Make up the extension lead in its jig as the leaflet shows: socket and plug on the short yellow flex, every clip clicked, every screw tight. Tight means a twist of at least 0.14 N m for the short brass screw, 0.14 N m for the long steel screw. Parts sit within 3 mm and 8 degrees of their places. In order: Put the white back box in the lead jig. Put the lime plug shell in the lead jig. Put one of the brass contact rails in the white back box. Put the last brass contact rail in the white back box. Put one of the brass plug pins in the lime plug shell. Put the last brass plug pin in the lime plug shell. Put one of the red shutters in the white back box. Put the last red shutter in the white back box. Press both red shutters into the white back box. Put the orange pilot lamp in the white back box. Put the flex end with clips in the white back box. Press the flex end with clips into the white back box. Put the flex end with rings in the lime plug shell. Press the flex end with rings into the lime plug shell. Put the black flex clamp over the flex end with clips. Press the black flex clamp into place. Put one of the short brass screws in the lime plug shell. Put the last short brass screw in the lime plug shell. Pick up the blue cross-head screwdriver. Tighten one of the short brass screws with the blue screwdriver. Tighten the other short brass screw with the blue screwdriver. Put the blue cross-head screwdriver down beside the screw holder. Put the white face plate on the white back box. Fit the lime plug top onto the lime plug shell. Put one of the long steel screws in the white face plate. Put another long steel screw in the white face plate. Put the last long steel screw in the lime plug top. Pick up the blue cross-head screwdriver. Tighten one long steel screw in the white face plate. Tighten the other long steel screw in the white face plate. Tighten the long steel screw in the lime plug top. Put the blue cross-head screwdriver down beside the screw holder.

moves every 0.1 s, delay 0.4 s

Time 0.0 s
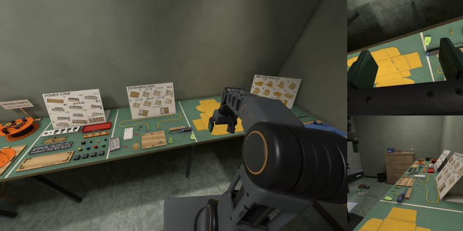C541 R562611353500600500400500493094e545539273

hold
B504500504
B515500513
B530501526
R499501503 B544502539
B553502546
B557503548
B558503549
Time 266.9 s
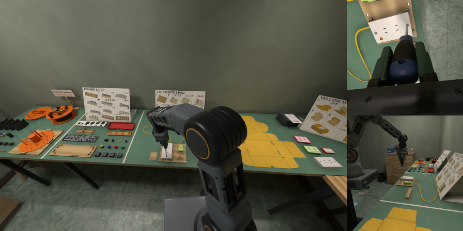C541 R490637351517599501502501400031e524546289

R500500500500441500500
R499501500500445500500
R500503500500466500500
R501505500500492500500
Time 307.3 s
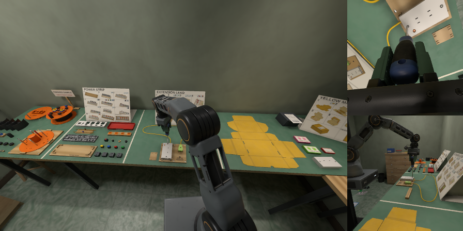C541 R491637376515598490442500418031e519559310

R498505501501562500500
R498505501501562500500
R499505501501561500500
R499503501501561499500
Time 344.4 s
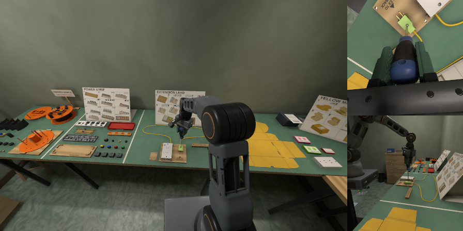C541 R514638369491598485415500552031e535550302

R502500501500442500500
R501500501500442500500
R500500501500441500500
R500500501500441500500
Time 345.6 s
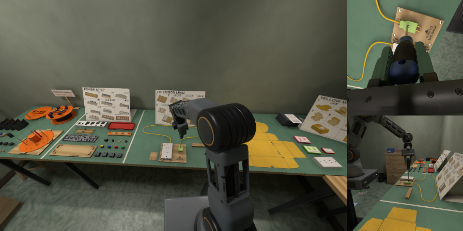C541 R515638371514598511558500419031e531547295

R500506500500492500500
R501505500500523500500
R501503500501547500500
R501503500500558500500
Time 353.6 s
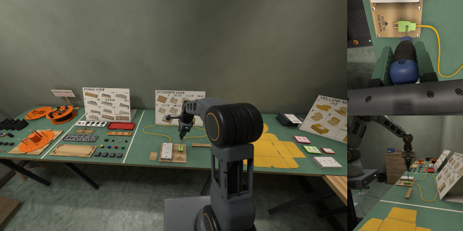C541 R514639370482598501509500600031e536547298

hold
R500502500500499499500
R500499500500494499500
R500496500500486500500
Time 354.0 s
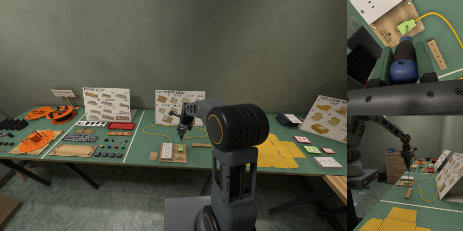C541 R514639370483598507540500592031e536546296

R499495500500468500500
R499497499500451500500
R500499499500443500500
R500500499500442500500
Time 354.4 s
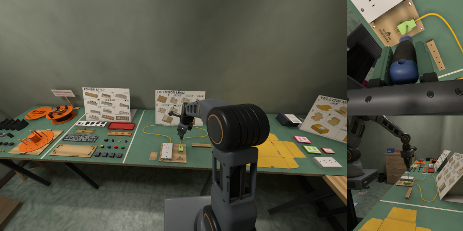C541 R514639370483598505531500595031e536546296

R500500499500442501500
R500500499500441501500
R501499499500441500500
R501499499500442500500
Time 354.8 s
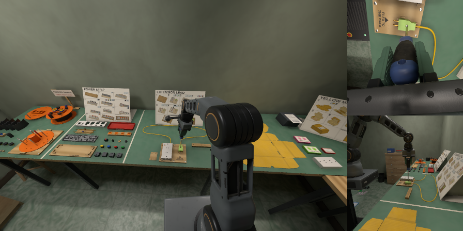C541 R513638370485599492454500589031e535548300

R501500500500442500500
R501501500500441500500
R502500500500441500500
R501499500500442500500
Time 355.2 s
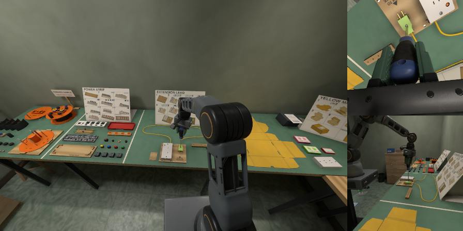C541 R514638369494598483405500532031e534550303

R501500501500442500500
R501500501500441500500
R501500501499442500500
R501500500499442500500
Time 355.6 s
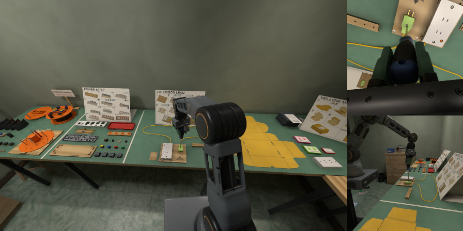C541 R514638369511598486421500439031e530551303

R500500501500441501500
R500500501500441501500
R500499501500442500500
R500499501500442500500
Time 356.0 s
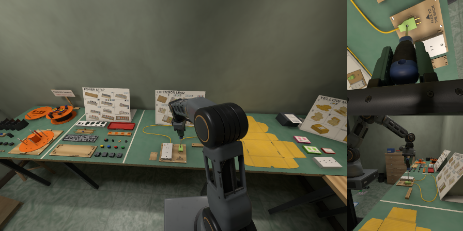C541 R514638370518598497485500401031e530550301

R500500501500441501500
R500501500500445500500
R499504500500466500500
R499505500500492500500
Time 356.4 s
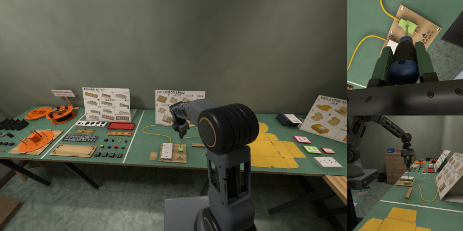C541 R514638370512598513574500433031e532546294

R501504500500523500500
R501504500500547500500
R501503500499558500500
R500503499500560500500
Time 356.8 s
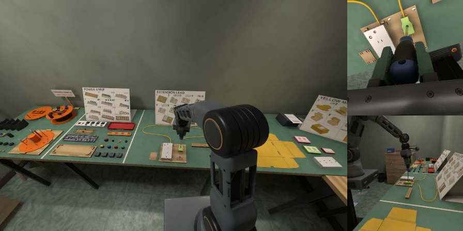C541 R514639370504598517597500477031e533545293

R500503499500561500500
R500502499500561500500
R499502499500561500500
R499502499501561500500
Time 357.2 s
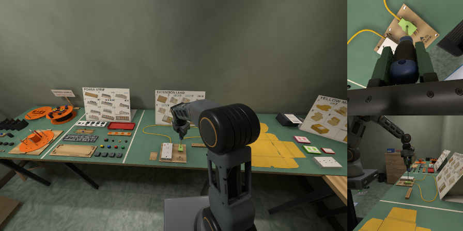C541 R515639370514598511563500422031e532546295

R499502499501561500500
R499502500501561500500
R498502500501561500500
R498502500501561500500
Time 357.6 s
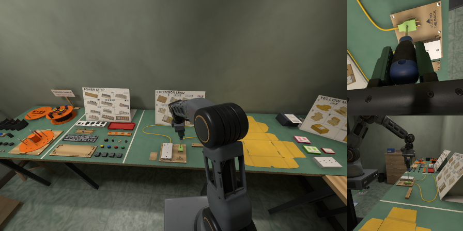C541 R514639370517598494468500405031e530550302

R499502501501561500500
R499502501501561500500
R499502501501561500500
R499502501501561500500
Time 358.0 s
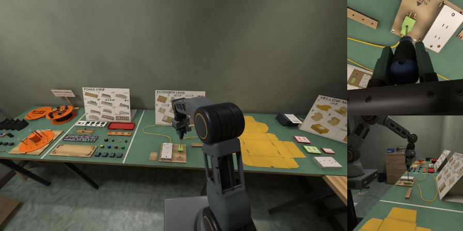C541 R514640369508598484410500455031e530552304

R499502502501561500500
R499502502500561499500
R499502502500561499500
R500503501501561499500
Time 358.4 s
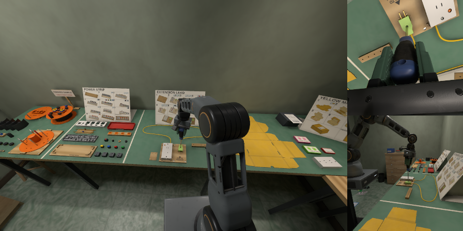C541 R514640369491598485415500552031e534551304

R501503501501561499500
R501503502500557500500
R500503501500536500500
hold
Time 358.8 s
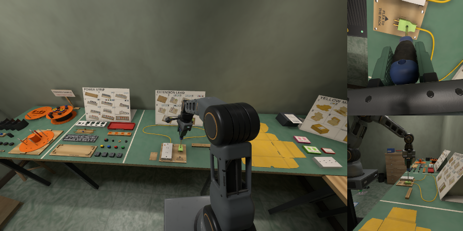C541 R513640370483598495476500597031e535549301

hold
hold
R500499501500495500500
R500496501500486500500
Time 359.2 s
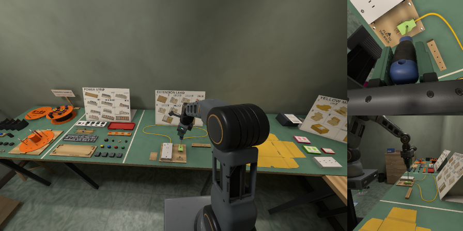C541 R514640370483598507540500592031e536546296

R499495500500468500500
R499497499500451500500
R500499499500443500500
R500500499500441500500
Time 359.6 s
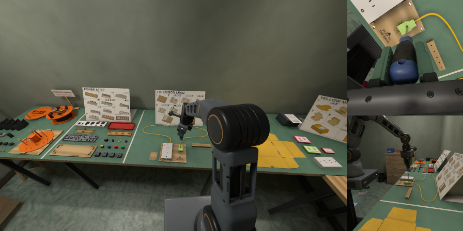C541 R514639370483598506534500594031e536546295

R500499498500441500500
R500500499500441500500
R501500499500442500500
R501500500500442500500
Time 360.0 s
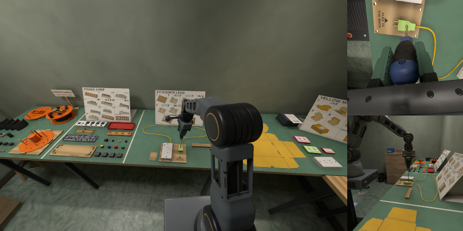C541 R513638370484598492454500589031e535549300

R501500500500441500500
R501500500499441500500
R502500500499442500500
R502500500500442501500
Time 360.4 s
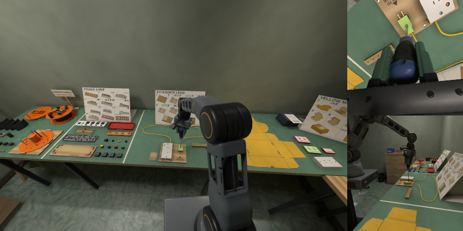C541 R514638369497599483402500522031e533551304

R501500500500442501500
R501499500500442500500
R501500501500441500500
R501500501500441500500
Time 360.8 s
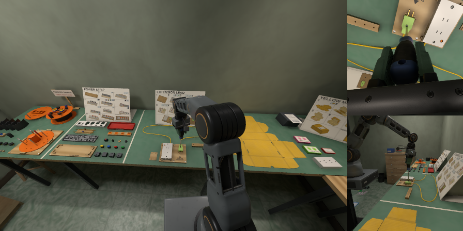C541 R514638369511598486421500439031e531551303

R500500501500442500500
R500500501500442500500
R500499501500441501500
R500499501499441501500
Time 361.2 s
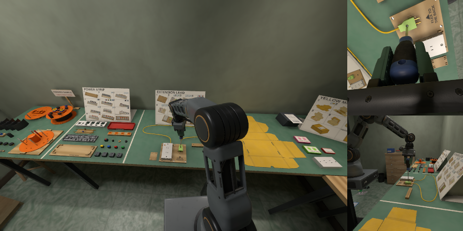C541 R515638370518598500497500400031e530549299

R500500501499442500500
R499501501500446500500
R499503500500465500500
R500505500500491500500
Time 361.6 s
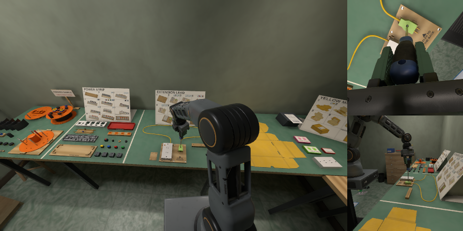C541 R514638370513598512567500426031e531546295

R501505500500523500500
R501504499500547500500
R500503499500558500500
R500503499500561500500
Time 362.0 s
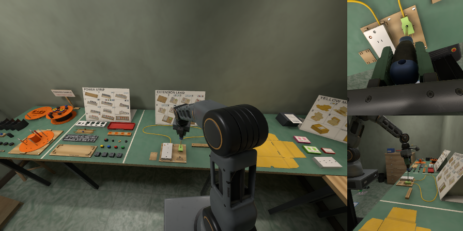C541 R514639371504598517597500477031e533545293

R500503499500561500500
R500503499500561500500
R499503499501561500500
R499502499501561500500
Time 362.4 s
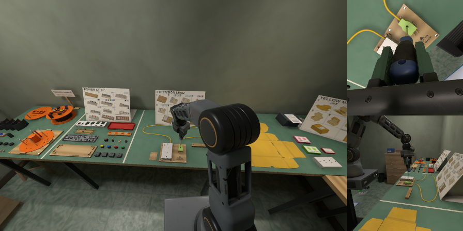C541 R514640370514598511563500422031e531546295

R499502499501561501500
R499503500501561501500
R498502500501561500500
R498502501501561500500
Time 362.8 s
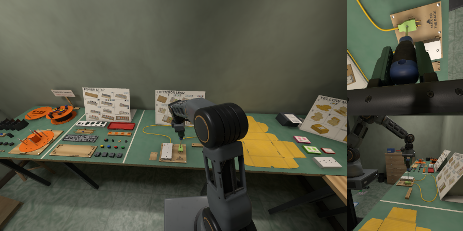C541 R514640370518598496479500402031e529549300

R499502501501561500500
R499502501501561500500
R499502501501561500500
R499503501501561500500
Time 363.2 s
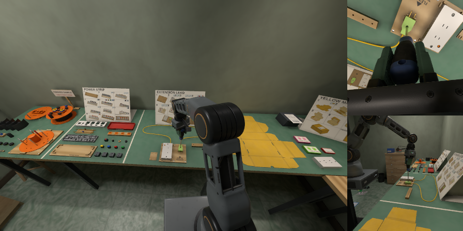C541 R514640369507598483406500465031e531552305

R499503502501561500500
R499503502500561499500
R499503502500561499500
R500503502501561499500
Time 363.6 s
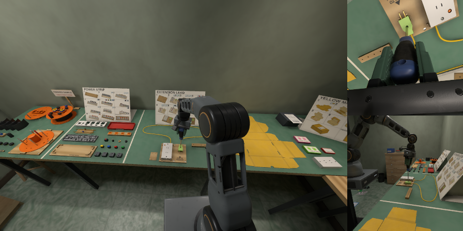C541 R514640369491598485414500552031e534551304

R500503501501561499500
R501503502500557499500
R501503501500536500500
R500503501500514500500
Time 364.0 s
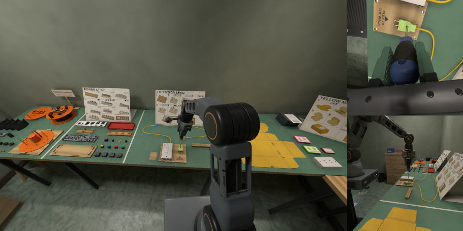C541 R513640370482598498487500599031e536548299

hold
hold
R500499500500494500500
R500496500500486500500
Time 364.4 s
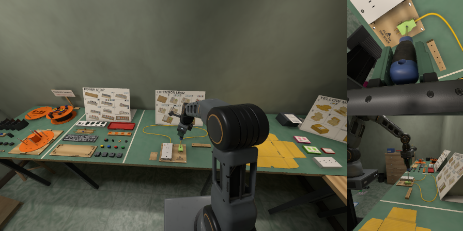C541 R514640370483598507539500592031e536546296

R499495499500470500500
R499497499501454500500
R500499499500447500500
R500500499500446500500
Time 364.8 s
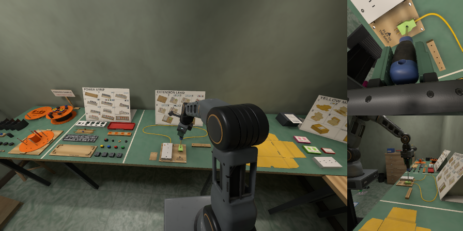C541 R514639370483598506534500594031e536546296

R500500499500446500500
R500500499500446500500
R500500499500446501500
R501500499500445501500
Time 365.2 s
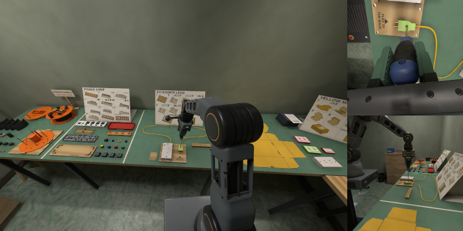C541 R513638370484598493459500591031e535548300

R502500500500445500500
R501500500500446500500
R501500500500446500500
R502499500500446500500
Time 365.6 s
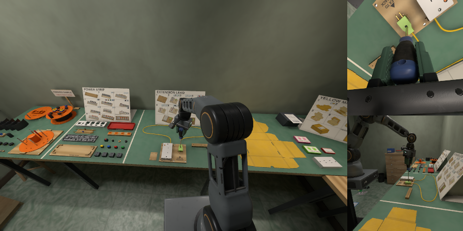C541 R513638369492598484410500543031e534550303

R502500500500446500500
R501500500500446500500
R501500501500446500500
R501500501500450500500
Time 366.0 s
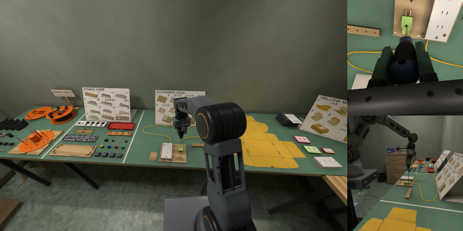C541 R514639369506598484407500463031e531552304

R500503500500469500500
R500505500500492500500
R500505500500521500500
R499503500500543501500
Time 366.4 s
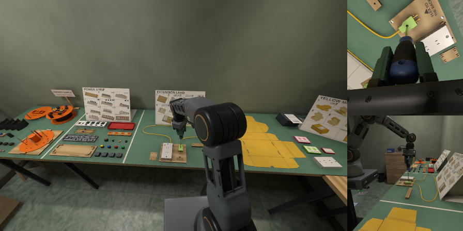C541 R515639370517598493462500408031e530550302

R499503500500553500500
R499502500501555500500
R499502500501556500500
R499502500501552500500
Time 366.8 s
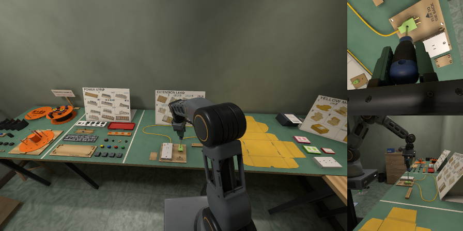C541 R514640370517598492459500409031e529550302

R499502501501533500500
R500502501501513500500
hold
hold
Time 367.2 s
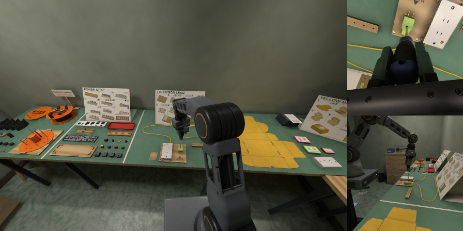C541 R514640369505598482403500474031e531552305

R500502500501511500500
R499503500501519500500
R499503500501514500500
hold
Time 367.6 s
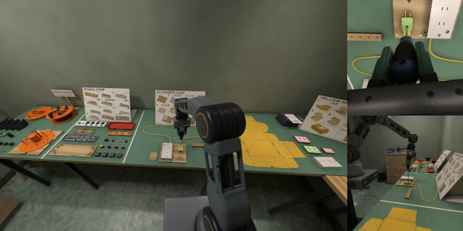C541 R514640369503598482401500485031e531552305

R500503501
hold
R500503501500503501500
R500503501501511501500
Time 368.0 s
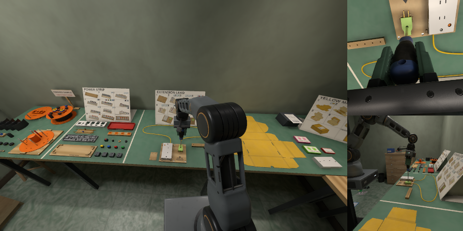C541 R514640369501598482400501502031e532552305

R500503500501518500500
R500503501501514500500
hold
hold
R500503500501502500500
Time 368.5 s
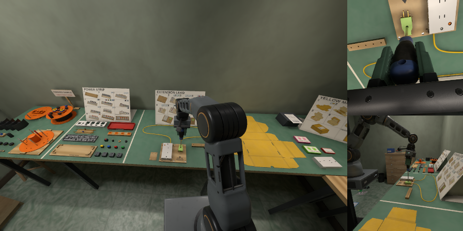C541 R514640369499598482400501508031e532552305

hold
hold
R500503501500506500500
R500503501500510500500
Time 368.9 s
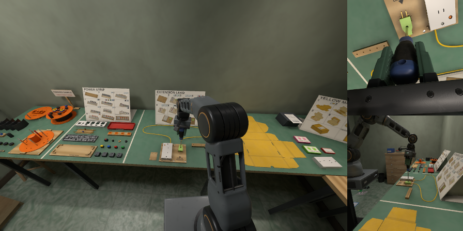C541 R514640369497598482402501519031e533552305

R500503501501508500500
R500503500501504500500
hold
hold
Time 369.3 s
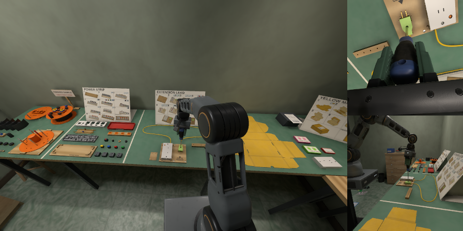C541 R514640369496598482403501523031e533551305

R500502501500496500500
R501501501500491500500
R500499500501493500500
R500497500501497500500
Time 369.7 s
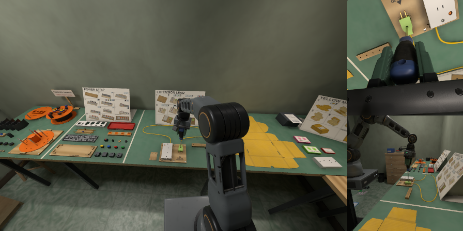C541 R514640369496598483404501527031e533551304

R500495501
R500494501
hold
hold
